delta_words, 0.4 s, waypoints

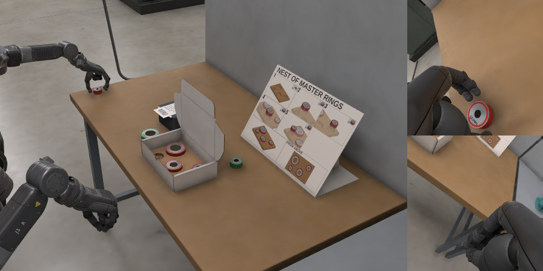R -252 823 882, 0 100 0, 87 0 50, 0, tips 14 41 123, 23 49 125, 5 50 126, -10 42 61, -21 40 55. L -469 959 1900, -1 100 -1, -87 -2 -50, 54, tips 15 -12 124, 24 -81 125, 6 -81 126, -10 -41 66, -22 -39 59. Base. Camera 981, 0 54 84, 100 0 0

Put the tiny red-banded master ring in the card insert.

R right 0t501501499i500500500m500498499r500500500l500500499 L right 1 near 1 close 6t500494500i500505500m500506499r500500499l500500500 B500500500
